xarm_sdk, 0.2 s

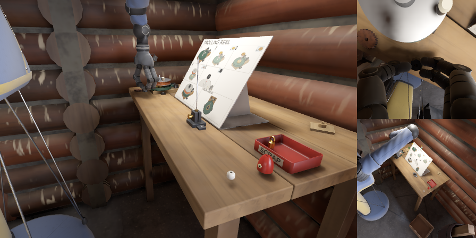R 616 145 878, 0 0 -100, 40 -92 0, 18, tips 0 -23 159, 15 18 160, -15 17 160. Base. Camera 404 -792 1083, 36 86 -36, 92 -38 0
arm.set_servo_cartesian([615.8, 145.4, 878.0, -179.8, 0.1, 23.5])
arm.set_gripper_position(102)
arm.move_thumb(0.0, -23.1, 158.6)
arm.move_index(15.2, 17.7, 160.3)
arm.move_middle(-15.2, 17.4, 160.4)
base.move(0.0, 0.0, 0.0)

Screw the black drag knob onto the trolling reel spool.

arm.set_servo_cartesian([620.1, 147.3, 908.0, -179.7, 0.1, 30.5])
arm.set_gripper_position(21)
arm.move_thumb(0.0, -5.0, 147.9)
arm.move_index(15.2, 1.9, 152.0)
arm.move_middle(-15.2, 2.6, 152.6)
